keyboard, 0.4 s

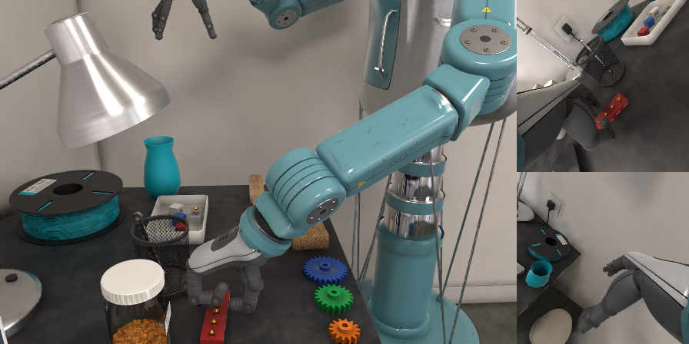R -160 89 1029, 0 100 0, -100 0 -5, 96, tips 15 -12 123, 21 106 124, 4 106 125. L -49 396 483, 0 100 0, 98 0 -19, 7, tips 17 -31 106, 18 -63 108, 6 -43 74. Camera 413, 0 38 93, 100 0 0

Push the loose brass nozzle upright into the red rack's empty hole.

L> d5 f5
